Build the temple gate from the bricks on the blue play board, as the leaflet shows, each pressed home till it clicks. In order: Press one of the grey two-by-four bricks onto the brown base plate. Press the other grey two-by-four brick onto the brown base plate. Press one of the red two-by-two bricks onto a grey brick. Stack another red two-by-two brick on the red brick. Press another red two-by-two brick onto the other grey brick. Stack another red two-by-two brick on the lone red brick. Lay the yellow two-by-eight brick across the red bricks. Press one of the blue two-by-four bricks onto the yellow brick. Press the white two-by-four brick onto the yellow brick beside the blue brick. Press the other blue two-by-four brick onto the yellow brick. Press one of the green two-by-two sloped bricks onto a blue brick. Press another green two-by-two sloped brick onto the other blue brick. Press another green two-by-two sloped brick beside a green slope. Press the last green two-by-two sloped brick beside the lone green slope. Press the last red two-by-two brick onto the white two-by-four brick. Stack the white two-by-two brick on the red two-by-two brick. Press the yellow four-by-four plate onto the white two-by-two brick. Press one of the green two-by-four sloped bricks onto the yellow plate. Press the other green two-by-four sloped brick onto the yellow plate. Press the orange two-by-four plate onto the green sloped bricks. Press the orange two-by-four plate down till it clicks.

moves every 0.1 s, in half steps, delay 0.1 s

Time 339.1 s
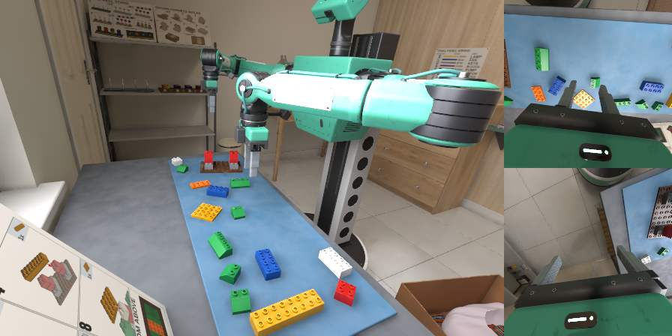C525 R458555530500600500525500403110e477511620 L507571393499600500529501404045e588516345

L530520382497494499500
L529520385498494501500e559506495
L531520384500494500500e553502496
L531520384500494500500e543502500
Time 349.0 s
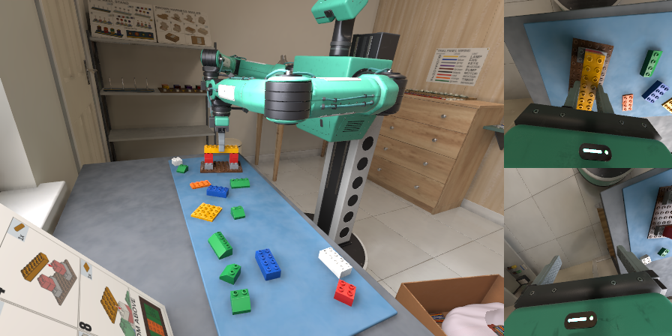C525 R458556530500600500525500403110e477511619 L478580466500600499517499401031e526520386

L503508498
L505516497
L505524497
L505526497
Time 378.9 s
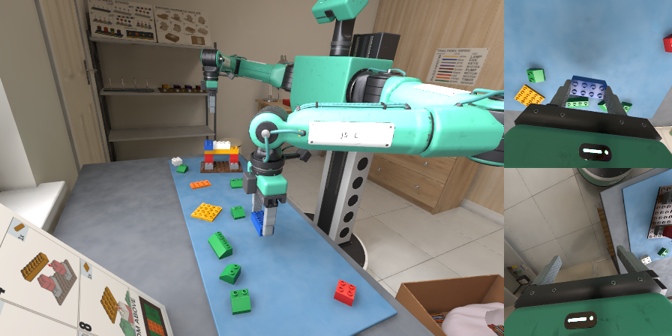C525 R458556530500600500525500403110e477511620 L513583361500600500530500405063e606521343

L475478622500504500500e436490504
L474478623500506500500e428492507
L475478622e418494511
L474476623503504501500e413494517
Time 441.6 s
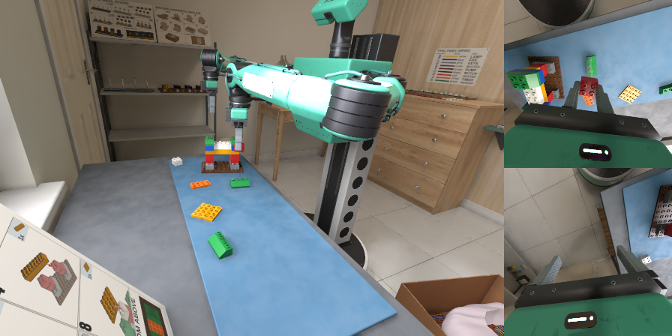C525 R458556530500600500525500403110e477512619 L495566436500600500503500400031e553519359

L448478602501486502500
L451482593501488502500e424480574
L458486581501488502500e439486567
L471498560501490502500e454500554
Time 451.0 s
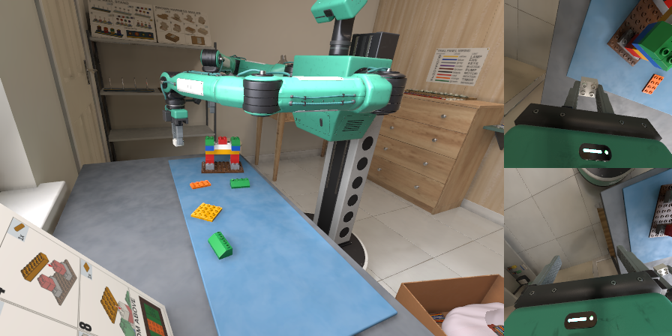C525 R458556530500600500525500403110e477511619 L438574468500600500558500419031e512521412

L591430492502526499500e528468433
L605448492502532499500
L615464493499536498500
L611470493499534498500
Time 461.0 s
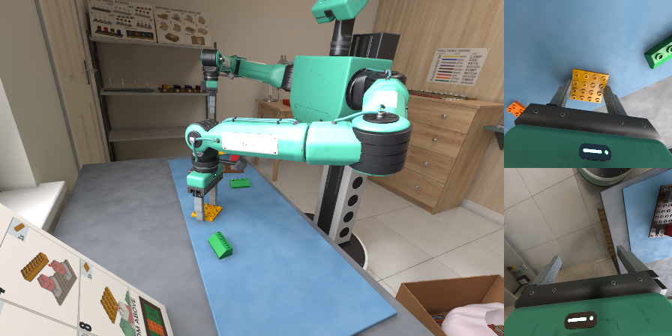C525 R458556530500600500525500403110e477511620 L478598388500600499470500404063e565533354

L499446510
L501442523500496500500e491474501
L503448548502492499500e484478506
L503454573500488500500e468482514
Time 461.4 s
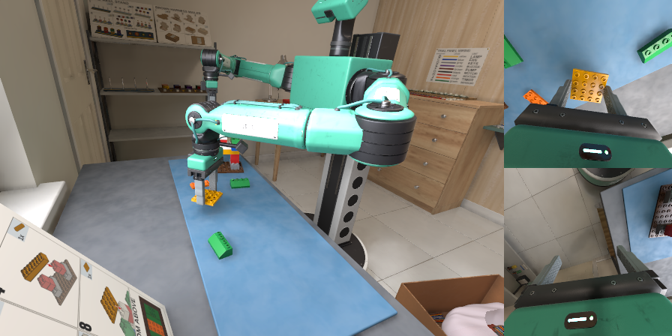C525 R458556530500600500525500403110e477511620 L478587391500600499473499404063e564528353

L501452595500484500500
L503448609500480500500
L503446613501480502500
L503446613501480502500
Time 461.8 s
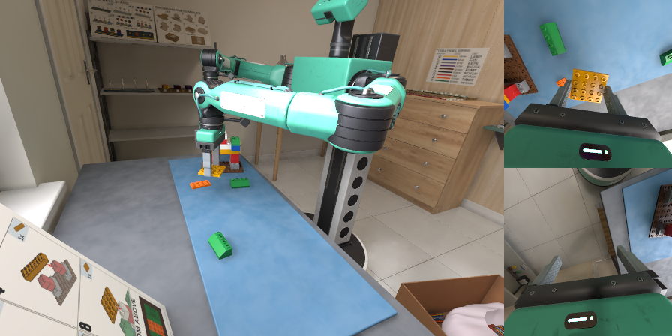C525 R458556530500600500525500403110e477512619 L478576413500600499486499401063e556524357

L502446611502480499500e438474544
L502446614502480499500
L503448613500480500500
L504448610501480502500
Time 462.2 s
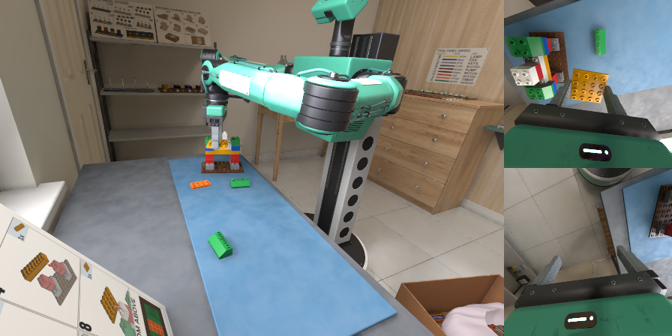C525 R458556530500600500525500403110e477511620 L479564439500600500501500400063e542519367

L504452603501482502500
L504458589500484500500
L503478565500488500500e463484546
L503500544503492501500e478494529
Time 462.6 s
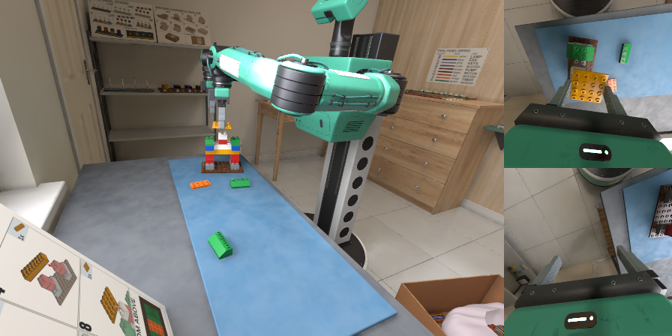C525 R458556530500600500525500403110e477511619 L479555460499600499514499401063e530513381

L504520524
L504530509
L501520502500500500500
hold
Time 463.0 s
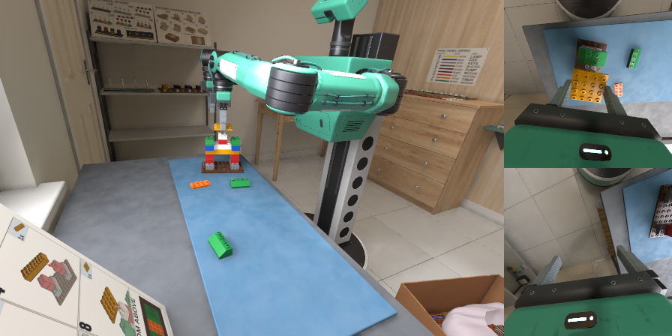C525 R458556530500600500525500403110e477511619 L479559465499600500517501401063e527514384

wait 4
L503498498
hold
L503498498
hold
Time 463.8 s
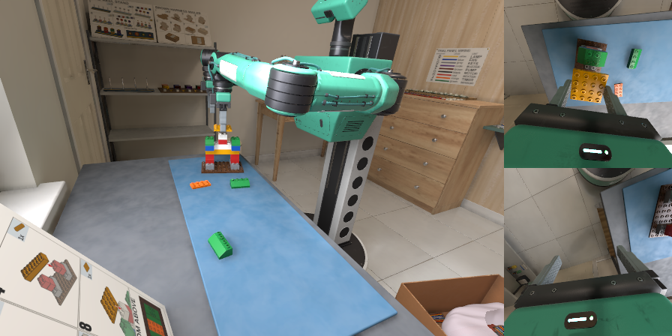C525 R458556530500600500525500403110e477511620 L479560465499600500517500401063e527514384

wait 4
L502508499
L502518499499498498500
L503516498
L504508499500500500500
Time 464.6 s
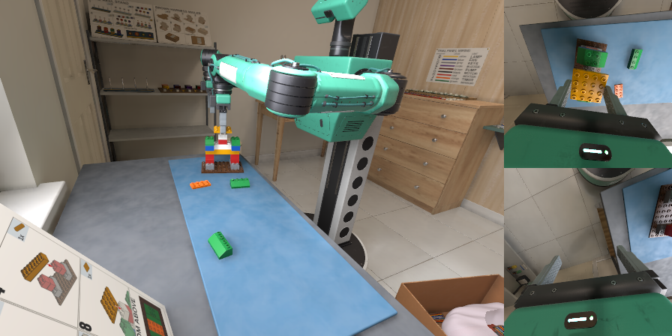C525 R458556530500600500525500403110e477511619 L479562465500600500518500402063e527516385

L503502501
hold
L502500499
L499498498
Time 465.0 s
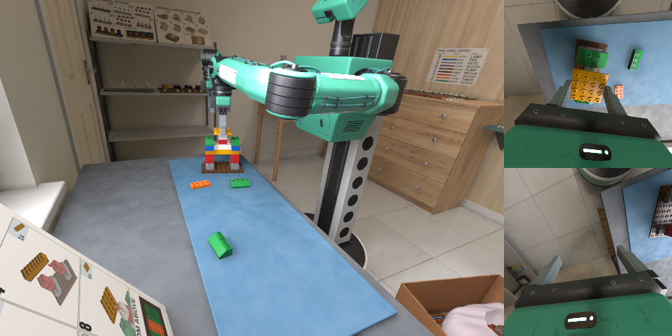C525 R458556530500600500525500403110e477511619 L479563465500600500518500402063e526516385

L501498497
L505500497
L506500498
L506500501
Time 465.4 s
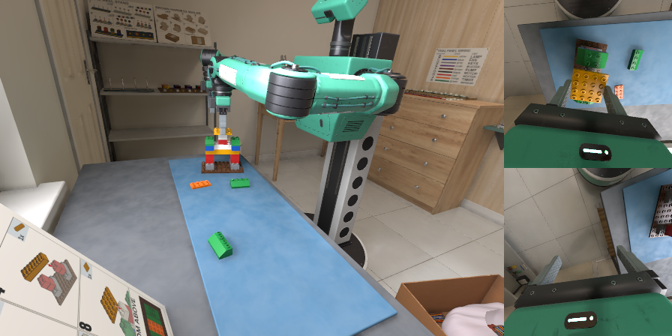C525 R458556530500600500525500403110e477511619 L479563465500600500518500402063e527516384

L504500502
L502500503
L501500502
L501500497
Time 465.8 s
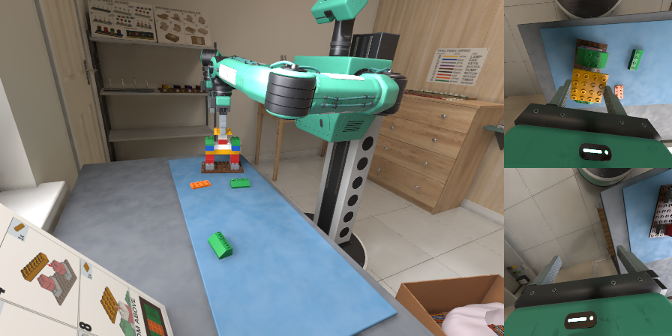C525 R458556530500600500525500403110e477511619 L479563465500600500518500402063e526516385

L502502496
L503506498
L503514498
L503522498
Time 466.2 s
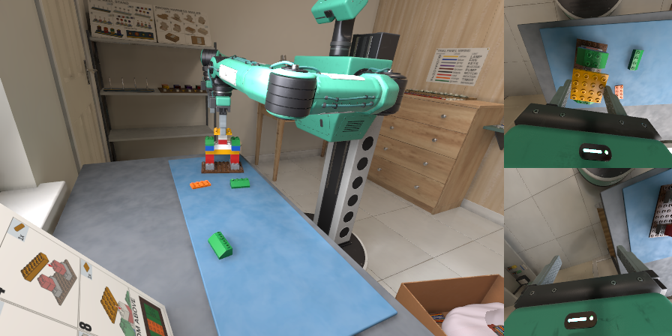C525 R458556530500600500525500403110e477511620 L479563465500600500518500402063e527517384

L503520498
hold
hold
L503508498
L502500499500500500500
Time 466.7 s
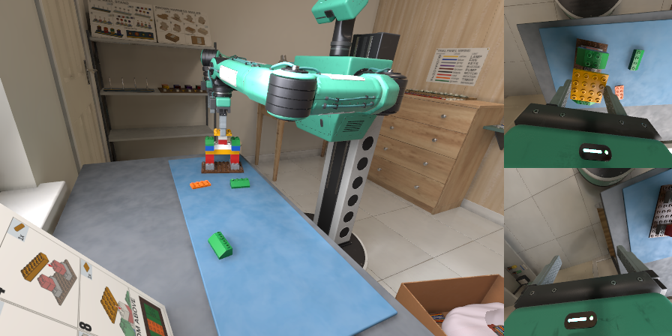C525 R458556530500600500525500403110e477511619 L479564465500600500518500402063e527517384

hold
L502498499500500500511
hold
hold
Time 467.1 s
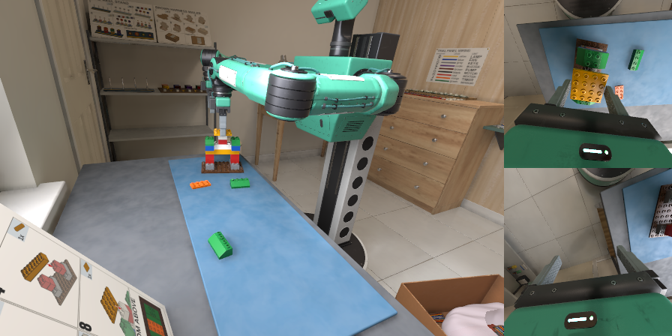C525 R458556530500600500525500403110e477511619 L479564465500600500518500402074e527517385

L504498499
L504496499
L503482501
L502466499
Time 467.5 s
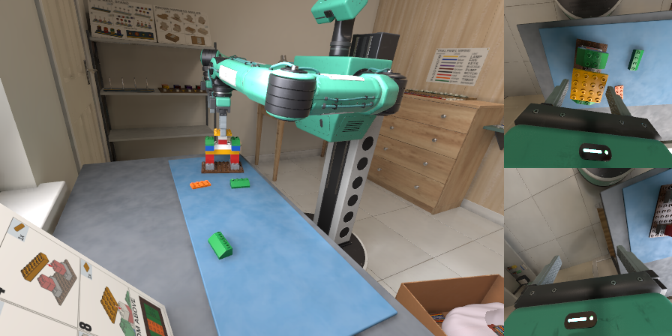C525 R458556530500600500525500403110e477511619 L479563465500600500518500402074e527517384

L506454494500506500500
L508450487501514502500
L513466479501524502500
L519488471500536500503e519494475
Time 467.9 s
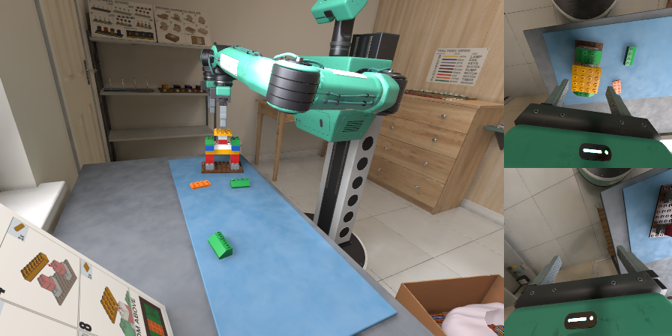C525 R458556530500600500525500403110e477511619 L480554463500600500510501401074e527513384

L526506459499552498500
L531516448500562500500
L534522443500568500500
L534522443500570500500
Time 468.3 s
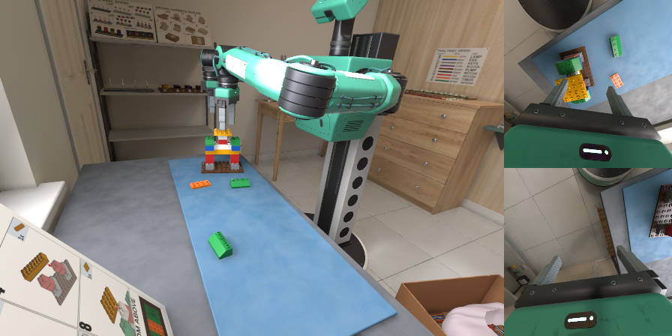C525 R458556530500600500525500403110e477511620 L485556453500600500469500405077e534514376

L534522443500570500500
L534524443500570500500
L533530445499568498500e548516461
L531536448499564498500e548516463
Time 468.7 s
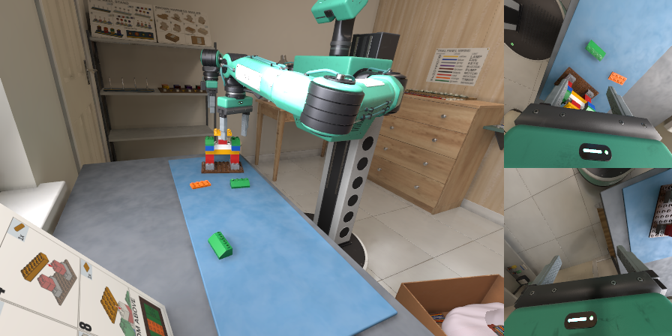C525 R458556530500600500525500403110e477511620 L492561441499600500424500435077e544519366

L527548458500554500500
L523562466500542500500
L517568474500530500500
L510570486500518500500
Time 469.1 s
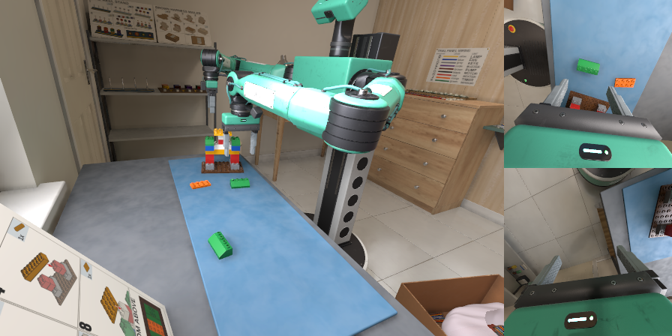C525 R458556530500600500525500403110e477511620 L497574432500600500405500468077e554525359

L506558494500508500500
L503542498
L502520499
hold
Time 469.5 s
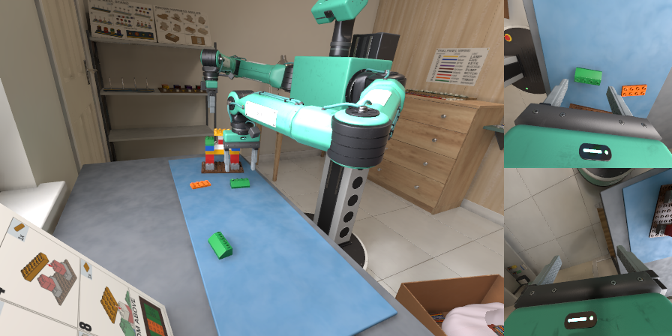C525 R458556530500600500525500403110e477511620 L498585431500600500404500474077e557531358

hold
hold
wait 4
L503512501
L503526501
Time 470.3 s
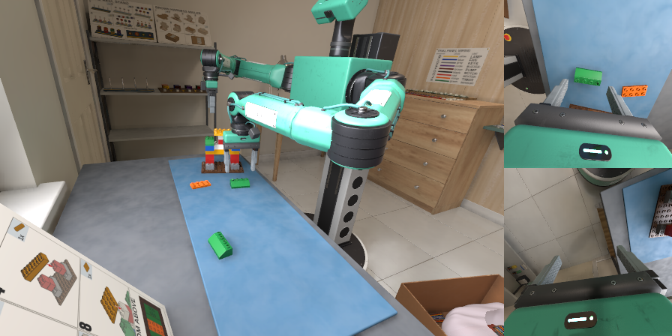C525 R458556530500600500525500403110e477511620 L498586431500600500404500473077e557532358

L502536499
L503542501e499516506
L503538501
L503528501
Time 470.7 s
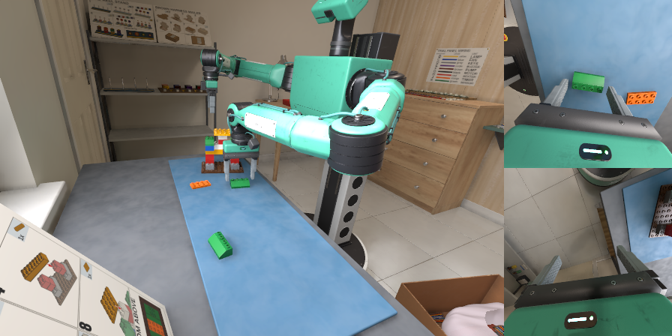C525 R458556530500600500525500403110e477511620 L498594431500600500404500473077e557535358

L503516501
L502504499500500500474
L502498499
hold
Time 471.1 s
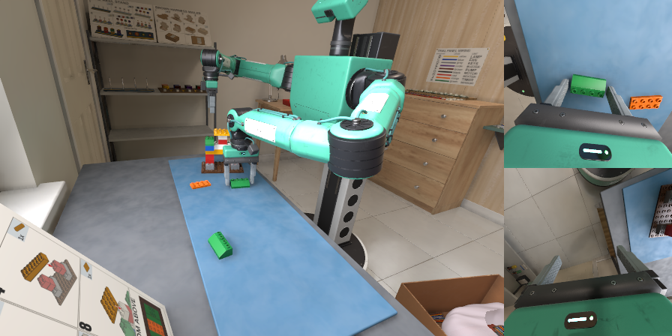C525 R458556530500600500525500403110e477511620 L498597431500600500404500473065e557537359

hold
L502496499
L502480499
L503462501
L501438502500498500500
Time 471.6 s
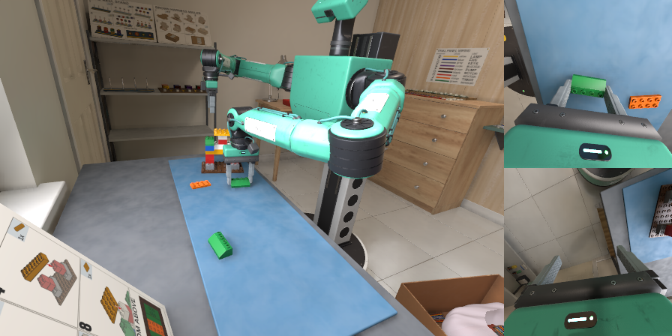C525 R458556530500600500525500403110e477511620 L498596431500600500404500473063e557536358

L499416503500496500500
L496400512500486500500
L491398523500474500500e470450513
L485410532500462500500e463454520
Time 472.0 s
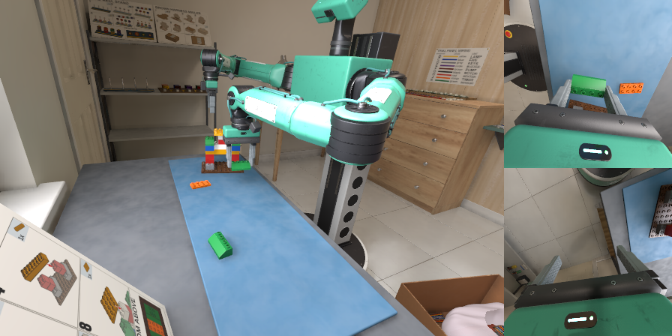C525 R458556530500600500525500403110e477511620 L498578432500600500405500468063e555529358

L483428540500450500500e455462530
L479446548500440500500e451470535
L476458554500434500500e447476540
L476464557500430500500e449478543
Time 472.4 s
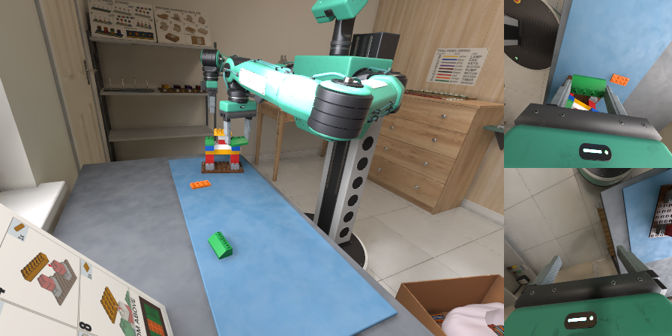C525 R458556530500600500525500403110e477511620 L493562441500600500423500436063e546519364

L474468555501428502500e454480543
L476470557501428502500e457478543
L477470556501430502500
L478474550500436500500
